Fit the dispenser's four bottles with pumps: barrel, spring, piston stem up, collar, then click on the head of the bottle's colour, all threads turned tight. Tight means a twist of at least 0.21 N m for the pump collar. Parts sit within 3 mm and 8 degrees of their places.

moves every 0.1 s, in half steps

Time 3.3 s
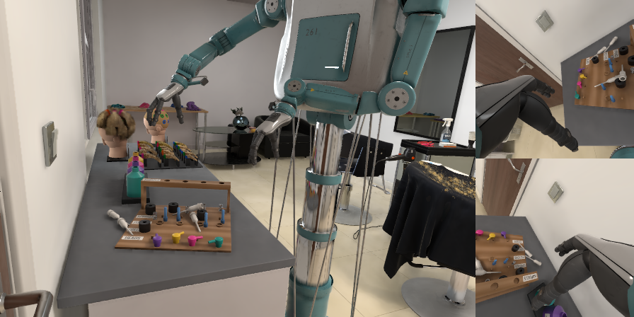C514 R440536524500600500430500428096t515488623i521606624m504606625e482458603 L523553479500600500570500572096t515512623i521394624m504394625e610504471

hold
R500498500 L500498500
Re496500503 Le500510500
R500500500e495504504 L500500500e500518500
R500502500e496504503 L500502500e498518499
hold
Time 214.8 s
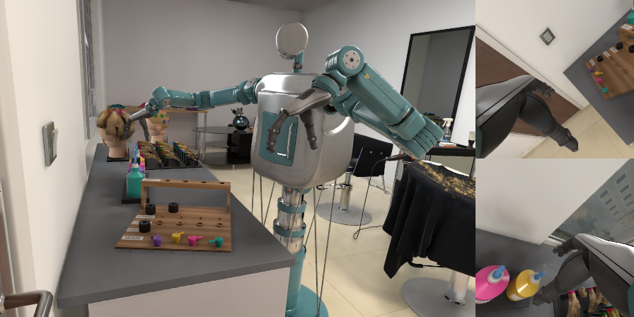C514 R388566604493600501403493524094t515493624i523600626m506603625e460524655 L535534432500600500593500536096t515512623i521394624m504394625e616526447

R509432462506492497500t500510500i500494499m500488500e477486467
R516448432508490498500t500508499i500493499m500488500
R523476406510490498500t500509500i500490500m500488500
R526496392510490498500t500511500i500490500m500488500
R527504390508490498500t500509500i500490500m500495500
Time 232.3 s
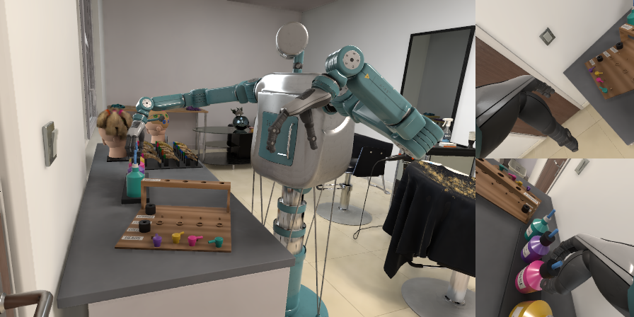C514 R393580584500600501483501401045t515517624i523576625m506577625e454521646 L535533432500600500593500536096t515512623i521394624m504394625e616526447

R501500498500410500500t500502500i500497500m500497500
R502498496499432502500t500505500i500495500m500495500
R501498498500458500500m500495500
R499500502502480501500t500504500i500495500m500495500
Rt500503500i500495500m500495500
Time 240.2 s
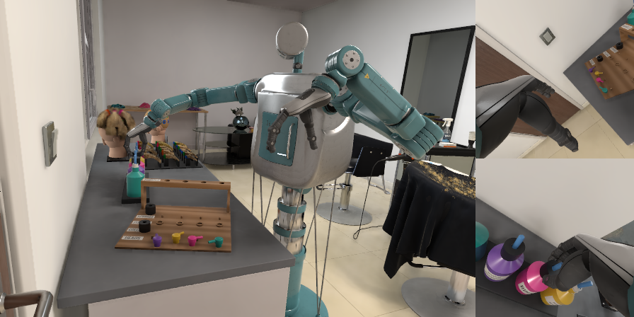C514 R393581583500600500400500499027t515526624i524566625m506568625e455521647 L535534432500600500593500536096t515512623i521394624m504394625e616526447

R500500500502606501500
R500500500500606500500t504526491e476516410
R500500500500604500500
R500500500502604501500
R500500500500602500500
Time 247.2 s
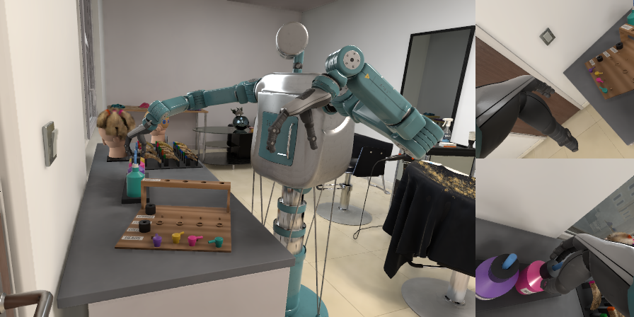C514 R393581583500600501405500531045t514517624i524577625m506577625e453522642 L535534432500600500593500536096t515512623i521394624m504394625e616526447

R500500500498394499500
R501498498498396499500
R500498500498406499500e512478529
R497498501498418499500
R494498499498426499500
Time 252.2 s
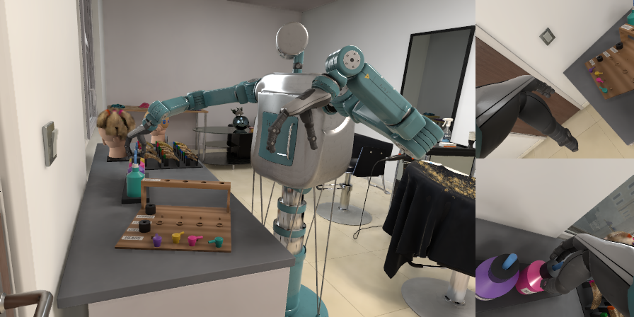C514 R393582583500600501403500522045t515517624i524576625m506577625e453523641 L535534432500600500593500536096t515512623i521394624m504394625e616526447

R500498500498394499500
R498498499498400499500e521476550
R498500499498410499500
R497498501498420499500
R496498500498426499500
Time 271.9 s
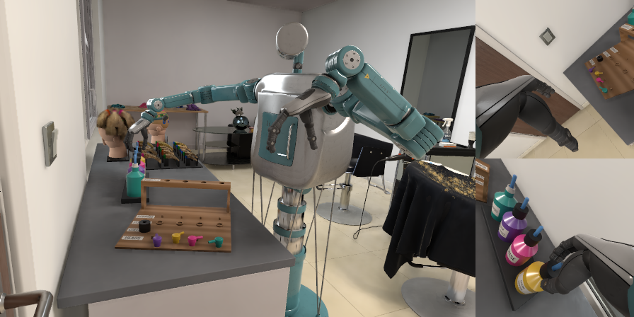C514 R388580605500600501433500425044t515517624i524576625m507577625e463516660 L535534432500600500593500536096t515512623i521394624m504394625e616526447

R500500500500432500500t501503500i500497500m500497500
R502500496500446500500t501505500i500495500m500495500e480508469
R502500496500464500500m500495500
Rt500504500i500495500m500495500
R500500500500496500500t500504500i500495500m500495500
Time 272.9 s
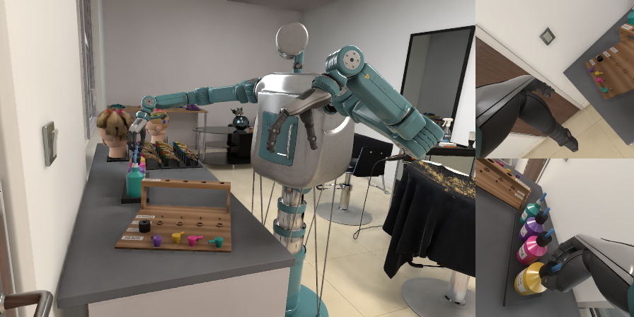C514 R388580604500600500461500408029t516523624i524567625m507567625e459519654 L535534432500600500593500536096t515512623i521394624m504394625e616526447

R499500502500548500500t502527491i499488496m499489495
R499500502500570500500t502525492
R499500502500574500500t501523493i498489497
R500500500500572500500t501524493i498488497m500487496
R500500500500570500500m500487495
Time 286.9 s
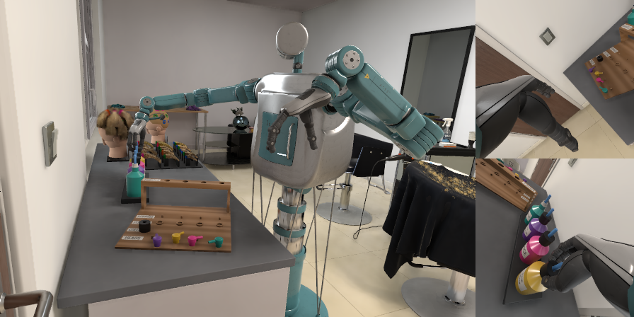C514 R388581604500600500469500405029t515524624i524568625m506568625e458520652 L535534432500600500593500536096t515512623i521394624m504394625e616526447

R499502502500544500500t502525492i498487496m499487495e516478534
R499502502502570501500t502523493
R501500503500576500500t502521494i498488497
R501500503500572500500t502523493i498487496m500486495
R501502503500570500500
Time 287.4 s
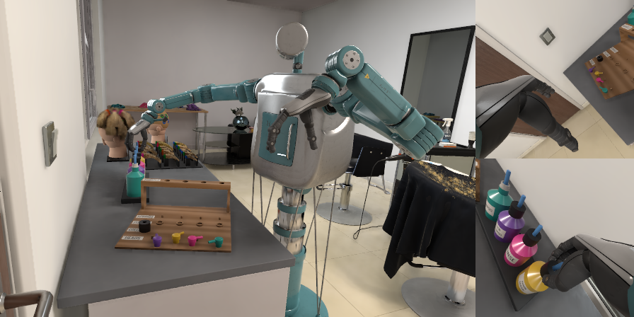C514 R388581604500600501424501435027t516526624i524567625m506568625e462515660 L535534431500600500593500536096t515512623i521394624m504394625e616526447

R501500503500572500500
R502502501500576500500
R500500500502582501500
R497500501500592500500
R497500501499598502500
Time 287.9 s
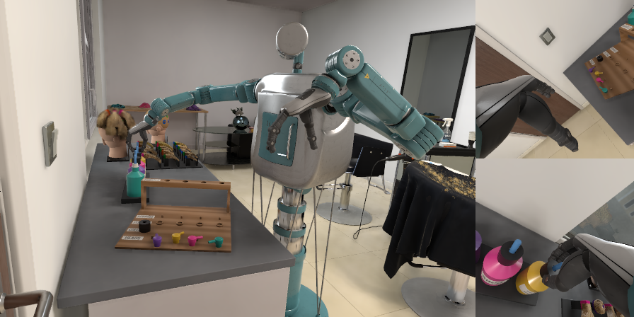C514 R388581604501600500401501511027t515525624i524566625m507567625e460517657 L535534432500600500593500536096t515512623i521394624m504394625e616526447

R500500500501602503500
R500500500502602501500
R500502500500602500500
R500500500500600500500
R500500500500600500500
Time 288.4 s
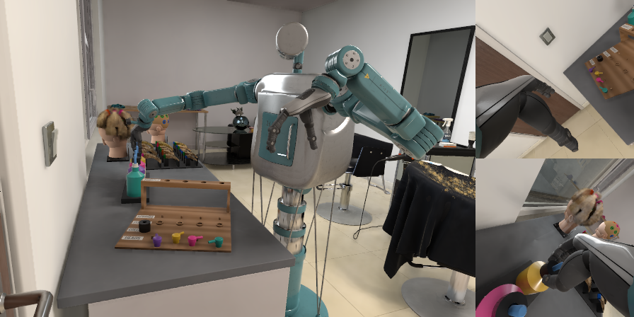C514 R388581605500600500450500587027t515525624i524566625m507567625e452523638 L535534432500600500593500536096t515512623i521394624m504394625e616526447

R501500498500598500500e480508398
R503500499500590500500
R501500498500580500500t502521494i498489497m499489496
R501500498500550500500t500509498i499496499m500495499
R502500496t500499500i500501500m501500500
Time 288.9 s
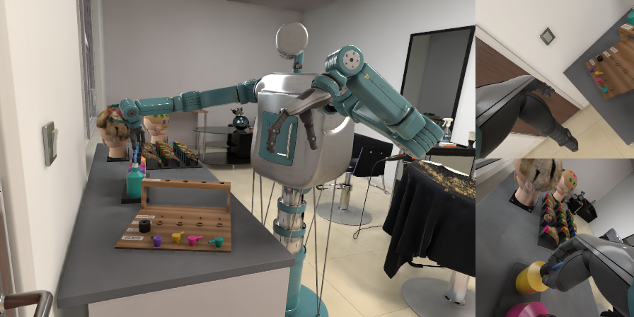C514 R388581605500600500514500599028t515525624i524567625m507568626e448524614 L534534431500600500593500536096t515512623i521394624m504394625e616526447

R501500498500496500500t500499500i500501500m500501500
R501500498500486500500t500498500i500501500m500501500
R498500499500458500500t499498500i500501500m500502500
R498502499500426500500t499496500i500504500m500504500
R500502500500406500500t500494500i500507500m499507499e513490607
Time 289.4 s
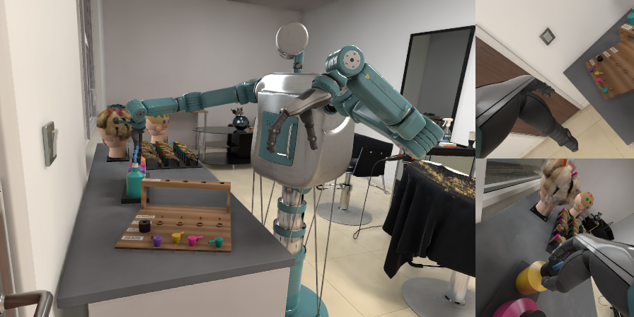C514 R388581604500600501475499597036t515521624i524572625m507573626e449525624 L535534432500600500593500536096t515512623i521394624m504394625e616526447

R499500502500398500500
R500500500498392499500t500497500i500503500m500503500
R503500499499390497500
R502500501498392499500m500499500
R500500500498392499500
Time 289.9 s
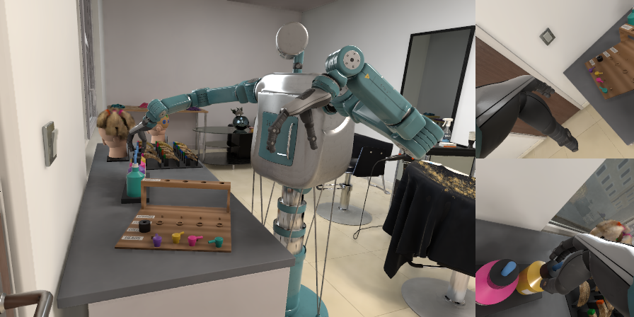C514 R388581605500600501405500532045t515517624i524576625m507577625e457520650 L535534432500600500593500536096t515512623i521394624m504394625e616526447

R500500500498396499500
R498498499498402499500
R498498499498408499500
R497498501497418501500
R497498501497428501500
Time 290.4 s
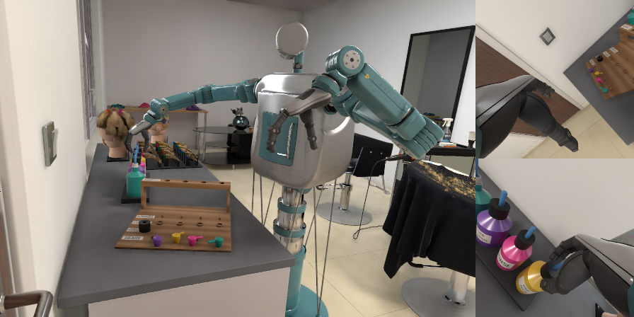C514 R388581604500600501413501450044t515517624i524576625m506576625e463516661 L535534432500600500593500536096t515512623i521394624m504394625e616526447

R496500503500430500500
R497500501500428500500
R498500499500428500500e481510472
R499498497499430502500t500503500i499497500m500498500
R499498497497444501500t500505500i499495500m500495500
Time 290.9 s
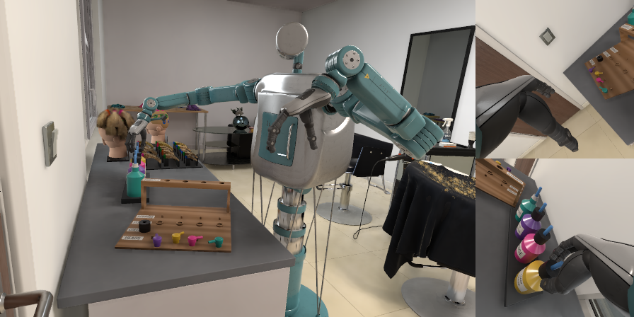C514 R388581605500600500460500409042t515518624i524575625m506575625e460518656 L535534432500600500593500536096t515512623i521394624m504394625e616526447

R501500498498462499500i500495500
R501500498500480500500t500504500i500495500m500495500
Rt500504500i500495500m500496500
Rt500499500i500495500m500496500
Ri500495500m500496500
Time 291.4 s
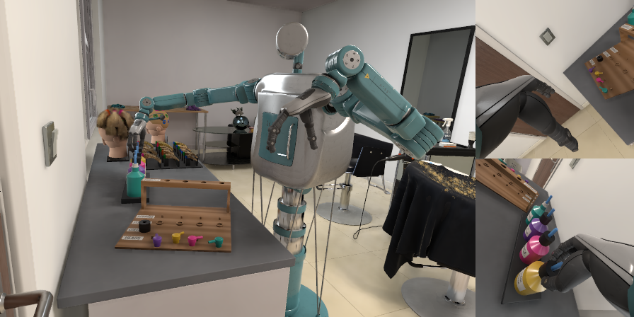C514 R388581604500600500472500404032t515521624i524567626m506568625e457520652 L535533432500600500593500536096t515512623i521394624m504394625e616526447

R500500500500506500500i500499500m500496500
R499500502502534501500i500501500m500496500
R500502504503564499500m500495500
R501502503500576500500t500505499i500496499m500499499
R502502501500574500500t501515497i499491498m500494497
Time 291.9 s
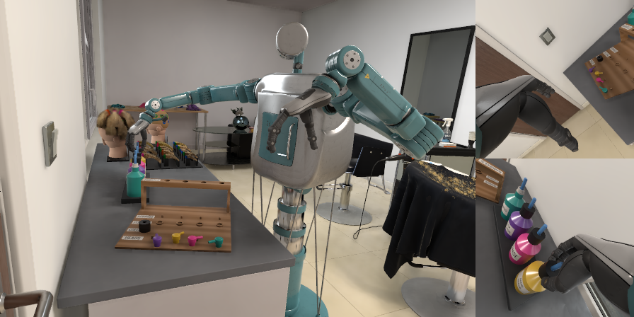C514 R388581604500600501433501426030t515522624i524567625m506565625e461517659 L535534432500600500593500536096t515512623i521394624m504394625e616526447

R502502501500572500500t502524494i498487496m499490495
R502502501500572500500t503525493i498486496m499488495
R503500499499574502500t503525493i498486496m499487495
R501500498499576502500
R501500498500584500500
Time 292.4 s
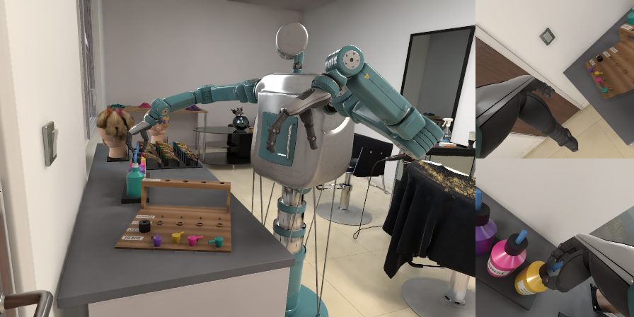C514 R388581605500600500403500478026t515524624i524565625m505565625e462516660 L535534432500600500593500536096t515512623i521394624m504394625e616526447

R501500498500596500500
R501500498500602500500
R499500497502602501500
R499500497502602501500
R500500496500602500500e467516410
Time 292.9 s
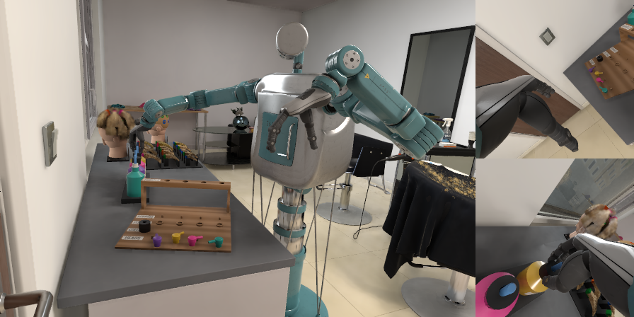C514 R388581605500600500422500563026t514524624i524565625m505565625e454523645 L535533432500600500593500536096t515512623i521394624m504394625e616526447

R500500496500602500500
R500500496503602499500
R502500496503596499500
R502500496500586500500
R502500496500566500500t502514497i499492498m500493498
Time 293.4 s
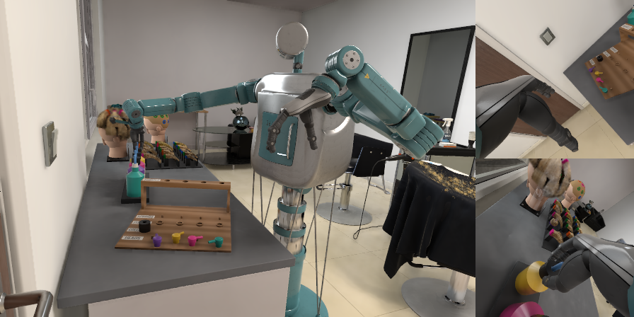C514 R388582605499600500506500600026t514524624i524565625m505565625e448525619 L535534432500600500593500536096t515512623i521394624m504394625e616526447

Rt500501500i500499500m500499500
R502500496501502498500t500499500i500501500m500501500
R502500496501490498500t500499500i500501500m500501500
R501502498500474500500t500498499i500501499m500501499e501498537
R500502500500440500500t500497500i500502500m500502500
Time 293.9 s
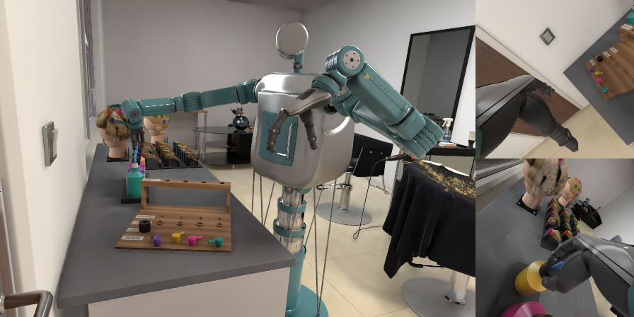C514 R388582604499600501499499600032t514521624i525568626m505568625e448525617 L535534431500600500593500536096t515512623i521394624m504394625e616526447

R500500500498414499500t500493500i499509499m500509499
R500500500498402499500t500496501i499509500m501511500
R500500500500398500500i499506500m501507500
R503500499501396498500t501500500i500501500m501502500e528476597
R503500499501396498500m500499500
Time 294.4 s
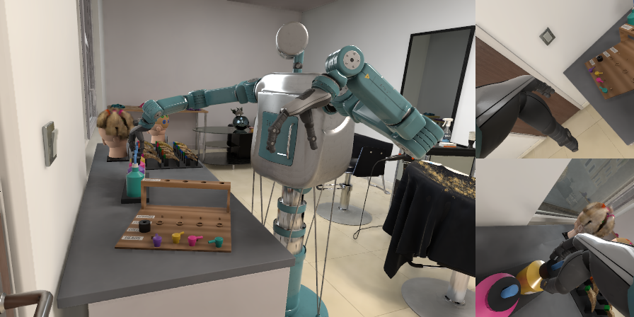C514 R388582605500600501419499559045t515517624i524577625m506577625e454522643 L535534432500600500593500536096t515512623i521394624m504394625e616526447

R501500498498396499500
R500500500498396499500
R500498500498400499500
R500498500498406499500
R498498499498416499500
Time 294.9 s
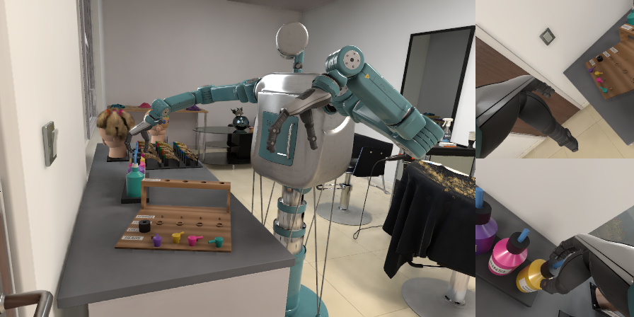C514 R389582604500600501402501479045t515517624i524576625m506576625e462516660 L535534432500600500593500536096t515512623i521394624m504394625e616526447

R496500500498426499500
R497500501498430499500
R497500501500430500500
R497498501500430500500
R498498499500428500500
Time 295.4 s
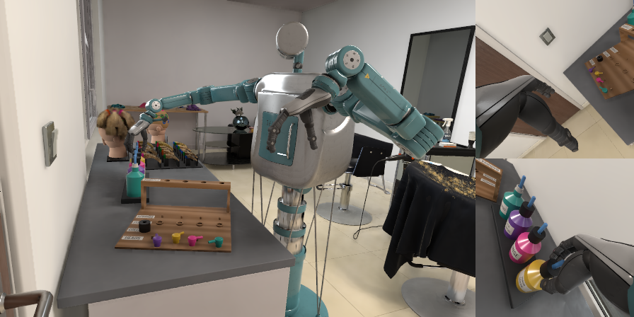C514 R388582605500600501441501419045t515517624i524576625m506576625e462517659 L535534432500600500593500536096t515512623i521394624m504394625e616526447

R501500498500420500500e469516452
R501502498500412500500t500501500i500498500m500499500
R499498497497426501500t500505500i500495500m500495500
R502500496498452499500
R500498500500476500500t500504500i500495500m500496500
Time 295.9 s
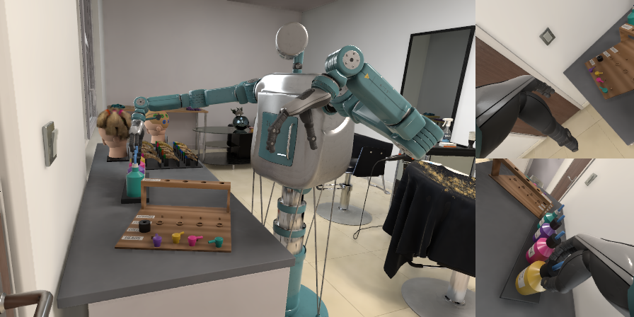C514 R388582604500600500497500400036t515521624i524572625m506572625e453522643 L535534432500600500593500536096t515512623i521394624m504394625e616526447

Rt500504500i500495500m500496500
Rt500504500i500495500m500496500
R500502500t500504500i500495500m500496500
R500502500502502501500t500499500i499500500m500498500
R499502502502528501500t500508498i499496499m500497499
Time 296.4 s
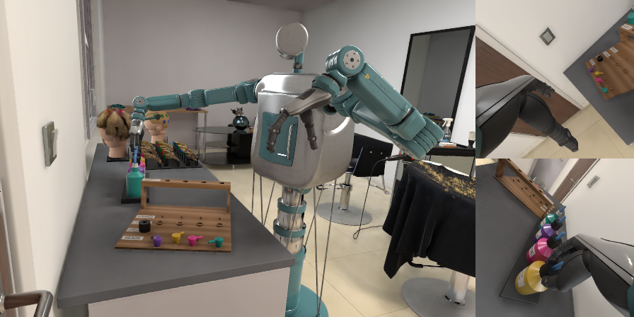C514 R388581604500600500496500400031t515522625i524568626m506568625e453522642 L535534431500600500593500536096t515512623i521394624m504394625e616526447

R499504502500564500500t501518495i498492497m500493497
R501502503500580500500t502527492i498487497m500489496
R501502503500580500500i498487496
R500502500497576501500i498486496
R502504501499572502500
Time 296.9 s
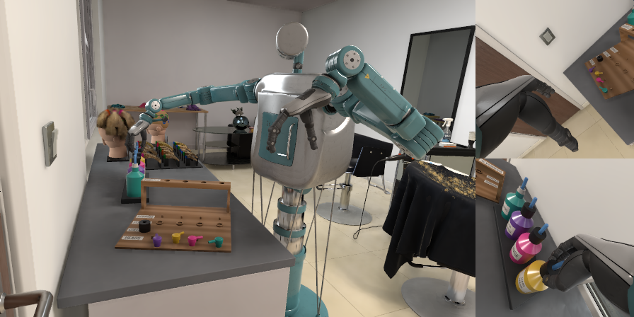C514 R388582604500600501438501422027t515526624i524568625m506567625e461517659 L535534431500600500593500536096t515512623i521394624m504394625e616526447

R502504501500570500500
R502504501498570499500m499489496
R502506501498572499500
R502506501500576500500
R500506500501584498500e484506475
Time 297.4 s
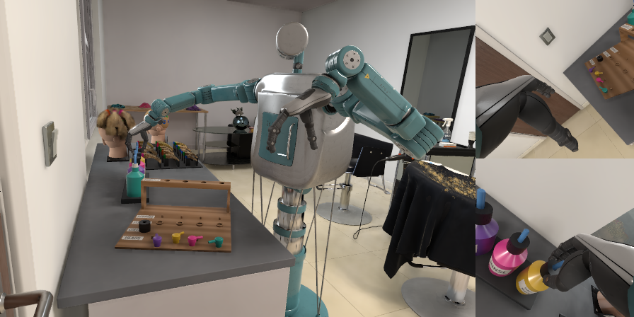C514 R388582604500600500403500476027t515526624i524568625m505568625e462516660 L535534432500600500593500536096t515512623i521394624m504394625e616526447

R499506502501592498500
R499508502502596501500
R501508503502594501500
R501508503501578498500
R501508503501558498500
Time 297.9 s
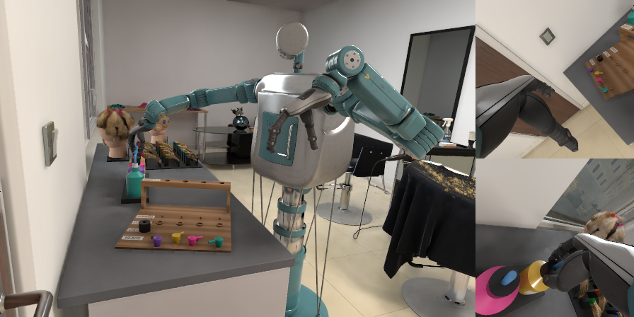C514 R388582604499600499418500557027t515526624i524567625m505567625e455521648 L535534431500600500593500536096t515512623i521394624m504394625e616526447

R502508501501546498500
R502508501501540498500e483504459
R502506501502528496500
hold
hold
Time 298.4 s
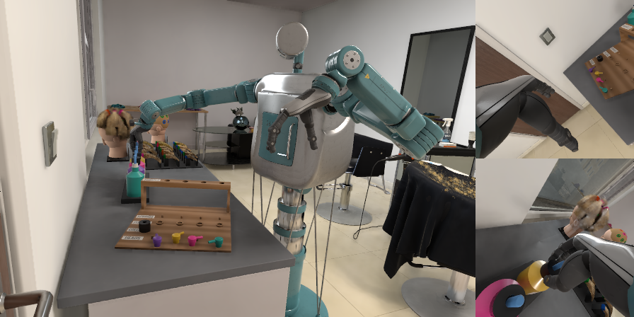C514 R388582604499600500434499575027t513526624i524567625m506568625e452522640 L535534431500600500593500536096t515512623i521394624m504394625e616526447

R503508504501536498500t506524493
R503508504501564498500
R504506502501550498500
R504506502
Rt510524493i499489497m500487496
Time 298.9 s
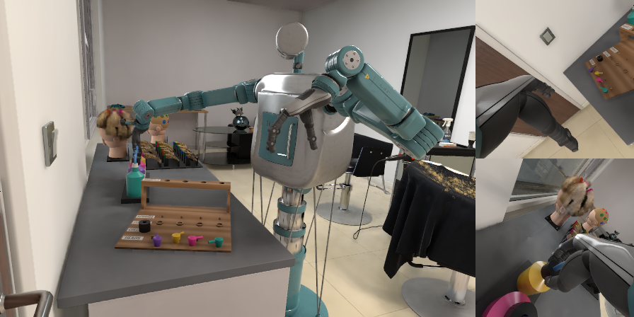C514 R388582604499600500459499591027t510526624i524566625m506569625e450524632 L535534431500600500593500536096t515512623i521394624m504394625e616526447

hold
R504506502502508496500
R502506501499532497500t511525492m499487495
R502506501499552497500
R503506499501540498500
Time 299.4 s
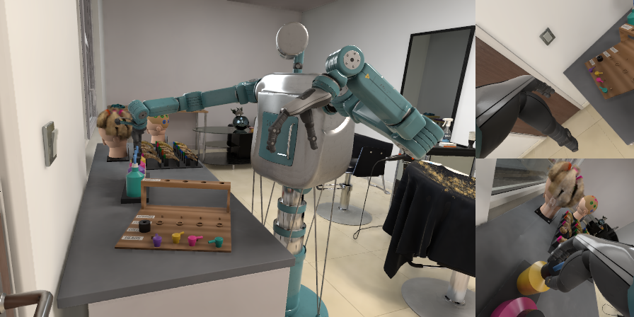C514 R388582604499600500477500597026t509526624i525565625m507569625e449524626 L535533432500600500593500536096t515512623i521394624m504394625e616526447

R503506499501518498500t514525492i497490497
hold
Rt517524492m498485495
Rt513519495i498492498m499489496
Rt505506499i499497499m500496499
R502502501t500499500i500501500m501500500
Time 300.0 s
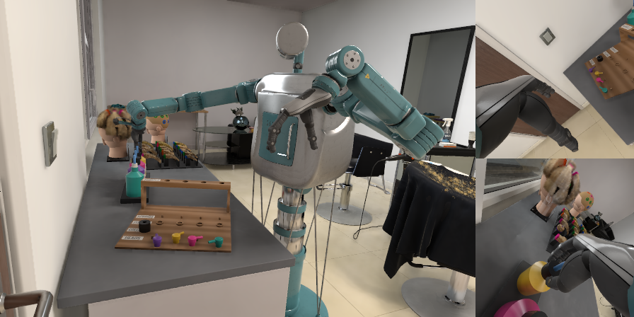C514 R388582604499600501484499599027t508526623i525565625m507570625e449525624 L535534432500600500593500536096t515512623i521394624m504394625e616526447

R502498501t500499500m500501500
R503490499t501499500i500502500m500502500
R503476499t502499500i500503500m500502500
R502462501t503494500i500507500m500505500
R502456501t505493501i500509500m499506500
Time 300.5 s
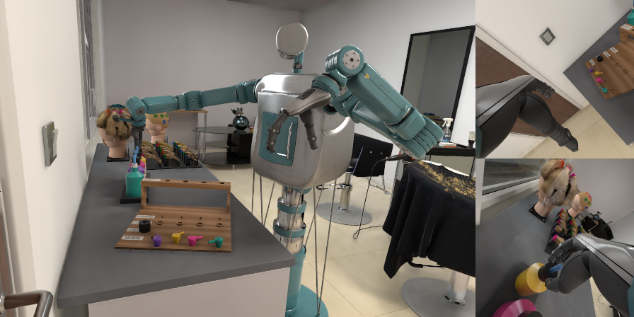C514 R388577605499600501485499599034t508522623i525569625m507573625e448523625 L535533432500600500593500536096t515512623i521394624m504394625e616526447

R501458498t505495501m499504500
R501474498t504498501i499503500m499501500
R500492500t503500500m500499500
Rt502500500
hold
